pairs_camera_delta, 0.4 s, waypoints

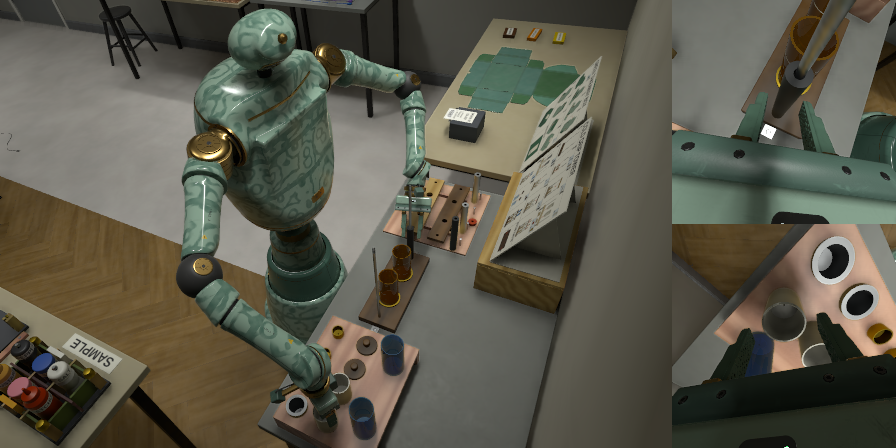R -31 432 1105, 12 69 72, -53 -57 63, 74. L 241 33 1501, -7 100 4, -97 -8 23, 38. Base. Camera 1234, -11 -69 -72

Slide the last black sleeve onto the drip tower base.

R: position x=+0 y=+0 z=+0 | L: position x=+26 y=-42 z=+3 rotation rx=-1.2 ry=-7.6 rz=-8.0 grip=+8 | base forward=+0 left=+0 turn_left=+0.0
